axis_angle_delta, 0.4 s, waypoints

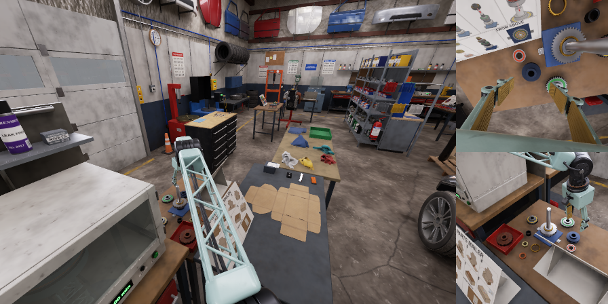R 837 -810 152, 16 -5 -99, 36 93 1, 102. Camera 16 126 989, 36 -83 -43, -92 -40 0

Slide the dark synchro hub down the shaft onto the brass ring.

position: 0.4 -0.6 -12.4; rotation: -0.59 -0.60 -0.55 2.0
